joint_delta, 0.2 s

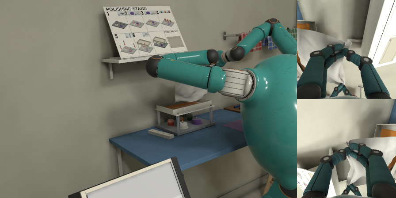R joints 145 55 -101 133 42 -90 -64, 532 -57 384, 97 0 -23, -23 -1 -97, 0, tips 0 3 143, 12 16 145, -12 14 146. L joints 111 65 -64 139 -148 100 91, 530 120 386, 97 0 -23, 23 -1 97, 0, tips 0 -3 143, 12 -17 146, -12 -15 146. Torso joints 426. Base. Camera -725 1092 558, 84 -50 -21, -52 -85 -7

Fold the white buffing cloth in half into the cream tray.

R483491481492444491513500t500504498i500497499m500495498 L483496479492436486501500t500495497i500505499m500504499 B500500500
